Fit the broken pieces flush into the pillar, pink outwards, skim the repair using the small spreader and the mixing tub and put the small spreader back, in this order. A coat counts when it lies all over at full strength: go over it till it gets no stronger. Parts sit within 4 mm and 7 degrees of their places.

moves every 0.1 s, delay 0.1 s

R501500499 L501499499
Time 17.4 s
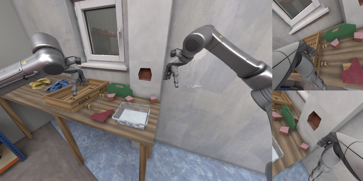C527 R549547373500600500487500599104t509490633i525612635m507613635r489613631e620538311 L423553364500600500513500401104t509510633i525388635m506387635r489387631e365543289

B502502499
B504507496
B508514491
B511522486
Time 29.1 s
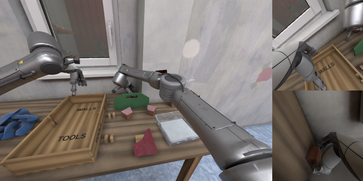C528 R494594420557581509485500599056t513514634i526587636m507586635r489544572e538540336 L423553363500600500513500401104t509510633i525388635m506387635r489387631e364542287

Rt501504500i500495500m500495500
Rt501504500i500495500m500495500
Rt501504500i500494500m500501500
Rt500499500i500494500m500502500
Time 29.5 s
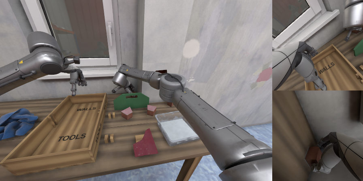C528 R494594420557581509485500599046t513519634i526581636m507581636r489544572e538540336 L423553363500600500513500401104t509510633i525388635m506387635r489387631e364542287

Rt501512498i499494499m500493498r500500498
Rt502526494i498489497m499486496r500500497
Rt504538489i498484495m499482494r500500497
R501494496t503536490r500500497
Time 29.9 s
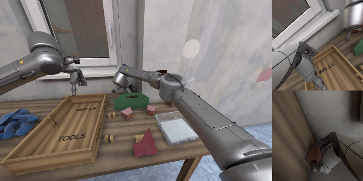C528 R494594420557581509485500599043t513519634i525578636m507579635r489544570e538540336 L423553363500600500513500401104t509510633i525388635m506387635r489387631e364542287

R499484491t503536489i498482495m499483494r500500497
R496475482t503536489r500500497
R493471472t503536489r500500497e505486499
R492467466t503535489r500501497
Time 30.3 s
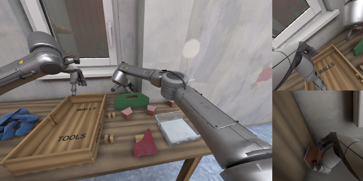C528 R493589416557581509484500599042t514521634i525578635m506579635r489544566e540537336 L423553363500600500513500401104t509510633i525388635m506387635r489387631e364542287

R491464464t503536489m500483495r500501497
R491458465t503536489r500501497
R492454470t503535489r500501497
R495451473498501501500t503536489
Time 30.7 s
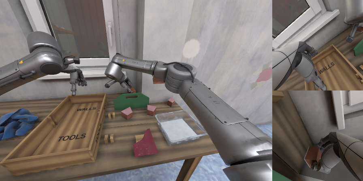C528 R489574402557581510484499599042t514521634i525578635m507579635r489545563e543527334 L423553363500600500513500401104t509510633i525388635m506387635r489387631e364542287

R498451474497500503500t503536489i499482496r500501499
R503455475496498506500t502536489r500501499
R510462476493497511500t502536489e525490498
R515472479491496515500t502535489m499482494
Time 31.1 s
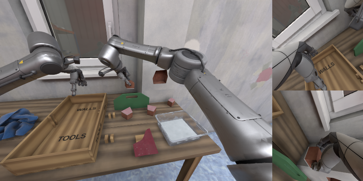C528 R488555392553584508483501599042t514521634i526578635m507579635r489546560e546516331 L423553363500600500513500401104t509510633i525388635m506387635r489387631e364543287

R518481483490496516500t502535489
R518486485491496516500t502536489
R518487485491496516500t502536489
R518488485491495517500t502536489
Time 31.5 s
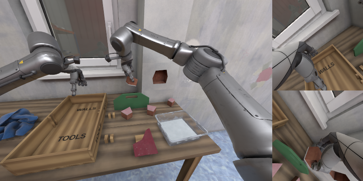C528 R493546384533594500476508597042t514521634i526578636m507579635r489546560e562516331 L423553363500600500513500401104t509510633i525388635m506387635r489387631e364543287

R518488485492495517500t502536489
R519488486493495517500t502536489
R519488486493495518500t502536489
R518488485493495518500t502536489
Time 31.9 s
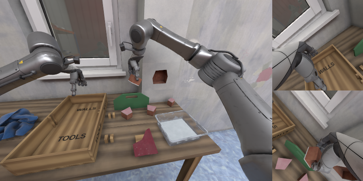C528 R499542377509599492466511593042t514521634i526578636m507579635r489546560e578521329 L422553363500600500513500401104t509510633i525388635m506387635r489387631e363543287

R518489485494495518500t502536489
R518489485495495518500t502536489
R518489485495495518500t502536489
R518489486495495518500t502536489
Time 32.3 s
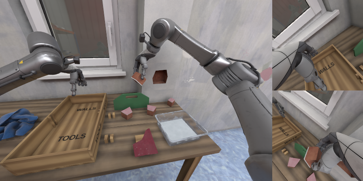C528 R505538371485598484457508590042t514521634i526578636m507579635r489546560e593529326 L422553363500600500513500401104t509510633i525388635m506387635r489387631e363543287

R517490486495495518500t502536489
R514492488496496515500t502536489
R511493491498497511500t502536489
R507495493499498507500t502536489
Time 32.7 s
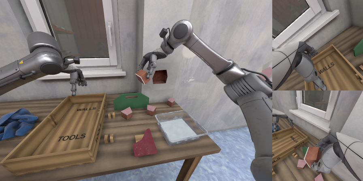C528 R510534365465591478450502587042t514521634i526578636m507579635r489546560e605538322 L422553363500600500513500401104t509510633i525388635m506387635r489387631e363543287

Rt502536489
Rt502536489
Rt502536489
Rt502536489
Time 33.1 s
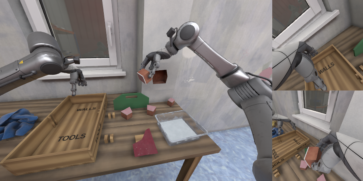C528 R512533363458587476448498586042t514521634i526578636m507579635r489546560e608541320 L422553363500600500513500401104t509510633i525388635m506387635r489387631e363543287

R500498499t502536489
Rt502536489
R498499499t502536489
Rt502536489
Rt502536489
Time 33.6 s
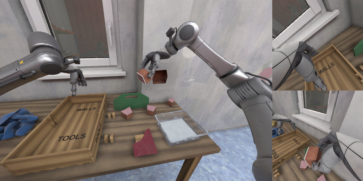C528 R511533363458587476448498585042t514521634i526578636m507579635r489546560e607541321 L422553363500600500513500401104t509510633i525388635m506387635r489387631e363543287

Rt502536489
Rt502536489
Rt502536489
Rt502536489 Lr500502500
Rt502536489 Lr499521500
Rt502536489 Li501500500r499555485
Rt502536489 Lr500563458
Rt502536489 Lr501545444
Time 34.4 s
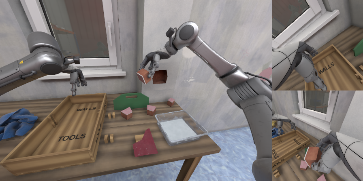C528 R511533363458587476448498586042t514521634i526578636m507579635r489546560e607541321 L422553363500600500513500401104t509510633i525388635m506387635r488412630e363543287

Rt502536489 Lr502516457
Rt502536489
Rt502536489 Lr501500494
Rt502536489 Lr500500498
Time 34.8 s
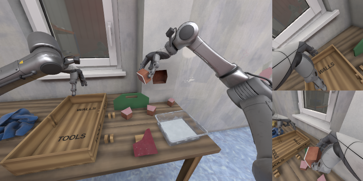C528 R511533363458587476448498586042t514521634i526578636m507579635r489546560e607541321 L422553363500600500513500401104t509510633i526388635m506387635r489457574e363543287

Rt502536489 L500499500501501501500
Rt502536489 L501499502502504503500
Rt502536489 L503498505504509507500
Rt502536489 L505497509507513511500e502497502
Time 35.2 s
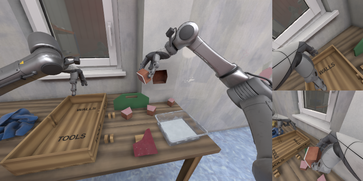C528 R511533363458587476448498586042t514521634i526578636m507579635r489546560e607541321 L422553363498600501511501401104t509510633i526388635m506387635r489457572e363543287

Rt502536489 L506497512509518515500e502497502
Rt502536489 L507495514511522520500e503497503
Rt502536489 L509494517513525525500e503496503
Rt502536489 L513492518515528530500e502498503
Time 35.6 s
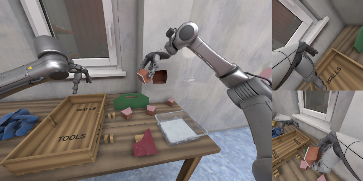C527 R511533363458587476448498586042t514521634i526578636m507579635r489546560e607541321 L424552369479596516484513402104t509510633i526388635m506387635r489457572e364541288

Rt502536489 L516490518517531535500e503497503
Rt502536489 L520487517518534539500e503498503
R500498498t502536489 L526485514519535544500e503497503
Rt502536489 L532484510521535548500e503496503
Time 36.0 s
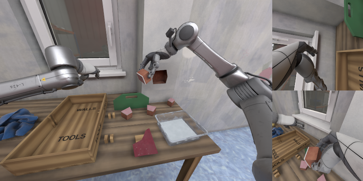C528 R511533363458587476448498586042t514521634i526578636m507579635r489546560e607541321 L429547378454574549442516420104t509510633i526388635m506387635r489457572e366539289

Rt502536489 L537484506523534550500e503497503
Rt502536489 L543487500524534552500e504496503
Rt502536489 L548490492525533552500
Rt502536489 L552494484526532551500
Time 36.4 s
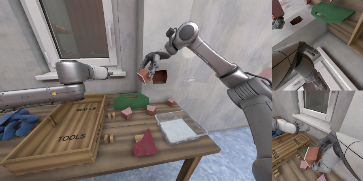C528 R511533363458587476448498586042t514521634i526578636m507579635r489546560e607541321 L446538384461508592411472464104t509510633i526388635m506387635r489457572e367536290

Rt502536489 L552498478526531549500
Rt502536489 L551504472526529546500
Rt502536489 L547509468526527542500
Rt502536489 L543514466525525537500
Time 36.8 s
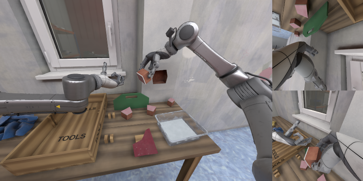C528 R511533363458587476448498585042t514521634i526578636m507579635r489546560e607541321 L470535375517460590437425479104t509510633i526388635m506387635r489457572e368533291

Rt502536489 L536515467522522532500
Rt502536489 L529516469519519527500
Rt502536489 L522514473516516521500e500501501
Rt502536489 L515511478512512515500e500504501
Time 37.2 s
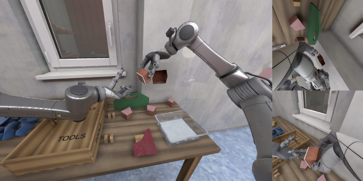C528 R511533363458587476448498585042t514521634i526578636m507579635r489546560e607541321 L488541360564453561469412465104t509510633i526388635m506387635r489457572e369531291

Rt502536489 L509507486507508509500
Rt502536489 L504502493503504504500
Rt502536489
Rt502536489
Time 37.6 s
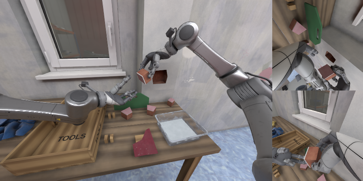C528 R511533363458587476448498586042t514521634i526578636m507579635r489546560e607541321 L493545353577457547477412458104t509510633i526388635m506387635r489457572e369531291

Rt502536489 L500499499500500500500
Rt502536489
Rt502536489i497482495
Rt501536489
Rt501536489 L499499498
Rt501536489
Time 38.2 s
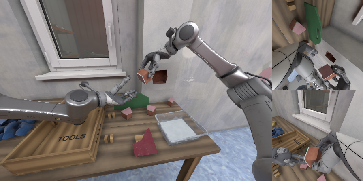C528 R511533363458587476448498586042t514521634i525578635m507579635r489546560e607541321 L493545353577457547477412458104t509510633i526388635m506387635r489457572e369531291

Rt501536489
Rt501536489
Rt501536489
Rt501536489 L501498499t501496501i500503501m500502500
Rt501536489 L507494502t501493501i500506501m500506500
Rt501536489 L514490506t502490500i500509500m500509500
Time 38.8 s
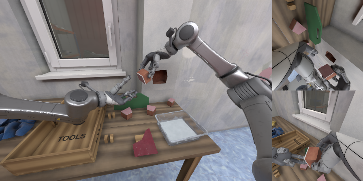C528 R511533363458587476448498586042t514521634i525578635m507579635r489546560e607541321 L493545352577457547477412458104t509509633i526388635m506388635r489457572e369531291

Rt501536489 L517489507t502490500i500510500m500510500
Rt501536489 L516489507500501500500t502490500i500509499m500511500
Rt501536489 L514490507t501495500i500510500m500511500
Rt501536489 L513491507t501496500i500504500m500505500
